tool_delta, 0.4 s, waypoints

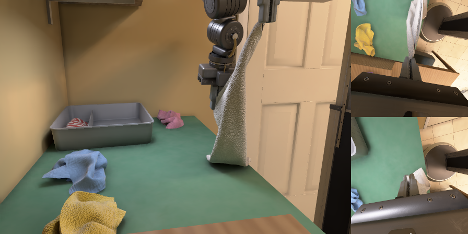R 118 144 750, -5 96 26, 98 0 18, 4. L 167 -70 492, 0 100 0, 98 0 18, 3. Base. Camera 301, 0 24 97, 100 0 0

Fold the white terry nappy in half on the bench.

R500501505500512500500 L500500499500500500497 B500500500
